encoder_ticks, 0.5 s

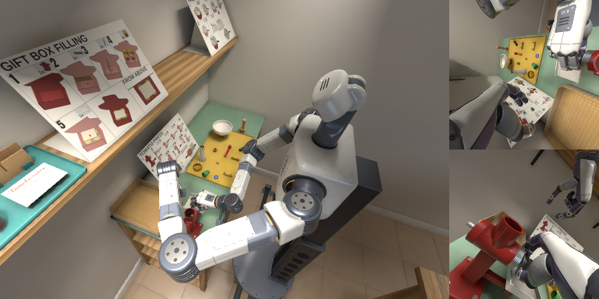R joints 39 2 -94 91 -24 -91 93, 460 112 934, 44 -2 -90, 90 2 44, 26, tips 14 26 124, 24 68 125, 6 67 125, -10 41 56, -22 42 51. L joints 77 42 -88 97 86 -46 -71, 599 100 1089, 59 1 -81, 30 93 23, 44, tips 15 -17 124, 23 -76 126, 6 -77 125, -10 -40 66, -21 -39 59. Torso joints 869. Base. Camera 198 572 1891, 21 -67 -72, -93 -36 6
2489,2074,974,3078,1772,1018,3110,26,14,26,124,24,68,125,6,67,125,-10,41,56,-22,42,51,2927,2532,1047,3153,3031,1519,1239,44,15,-17,124,23,-76,126,6,-77,125,-10,-40,66,-21,-39,59,869,0,0,2048

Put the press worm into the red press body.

2488,2073,974,3078,1772,1018,3110,35,14,21,124,23,74,125,6,73,125,-10,43,56,-22,42,51,2927,2532,1048,3153,3031,1519,1239,45,15,-17,124,23,-77,125,6,-78,125,-10,-40,66,-21,-39,59,869,0,0,2048
